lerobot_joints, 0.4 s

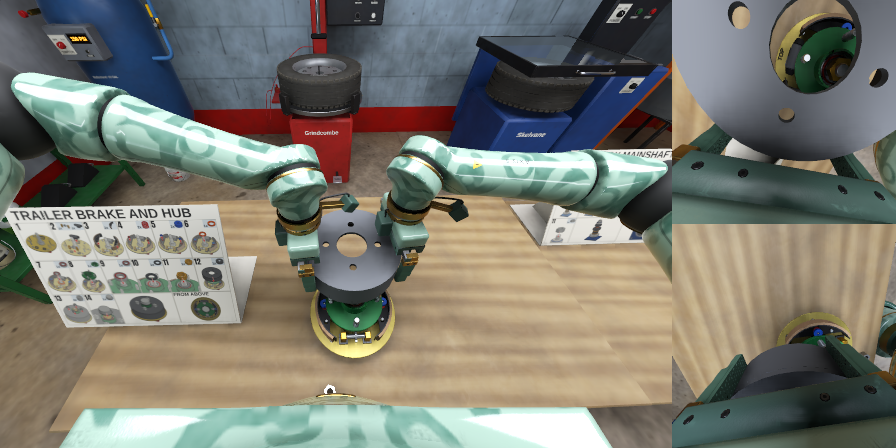R joints 89 36 -91 117 -131 108 130, 395 -119 181, -1 0 -100, -99 -12 0, 110. L joints 109 21 -112 116 -109 83 -14, 373 56 184, 0 0 -100, -99 -13 0, 110. Torso joints 371. Base. Head 0 50. Camera 133 0 583, 64 0 -77, 0 -100 0
{"right_j1.pos": 88.9, "right_j2.pos": 35.6, "right_j3.pos": -90.5, "right_j4.pos": 117.1, "right_j5.pos": -130.8, "right_j6.pos": 107.5, "right_j7.pos": 130.2, "right_grip.pos": 100, "left_j1.pos": 108.9, "left_j2.pos": 20.8, "left_j3.pos": -111.7, "left_j4.pos": 115.7, "left_j5.pos": -109.2, "left_j6.pos": 82.6, "left_j7.pos": -14.4, "left_grip.pos": 100, "t1.pos": 371.4, "forward.pos": 0.0, "left.pos": 0.0, "turn_left.pos": 0.0, "pan.pos": -0.1, "tilt.pos": 50.0}

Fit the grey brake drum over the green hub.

{"right_j1.pos": 88.8, "right_j2.pos": 36.2, "right_j3.pos": -90.5, "right_j4.pos": 125.8, "right_j5.pos": -132.4, "right_j6.pos": 109.3, "right_j7.pos": 135.4, "right_grip.pos": 100, "left_j1.pos": 109.1, "left_j2.pos": 18.4, "left_j3.pos": -109.7, "left_j4.pos": 122.0, "left_j5.pos": -111.0, "left_j6.pos": 83.5, "left_j7.pos": -4.3, "left_grip.pos": 100, "t1.pos": 372.0, "forward.pos": 0.0, "left.pos": 0.0, "turn_left.pos": 0.0, "pan.pos": -0.1, "tilt.pos": 50.0}
